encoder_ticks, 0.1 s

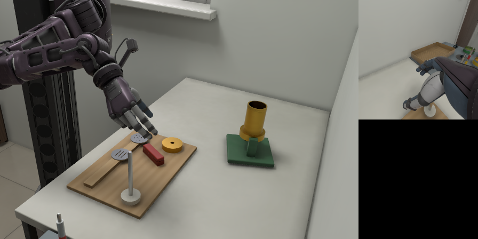R joints 114 126 -96 119 53 -65 93, 300 -576 204, 65 6 -76, 10 -100 0, 68, tips 12 -1 104, 20 80 106, 6 80 106, -8 34 55, -18 33 50. Torso joints 587. Base. Camera 335 -1200 569, 4 87 -49, 100 -1 6
3342,3482,958,3402,2648,1304,3106,68,12,-1,104,20,80,106,6,80,106,-8,34,55,-18,33,50,587,0,0,2048

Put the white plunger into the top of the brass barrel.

3390,3624,900,3435,2579,1391,3123,68,12,-1,104,20,80,106,6,80,106,-8,35,54,-18,33,50,589,0,0,2048
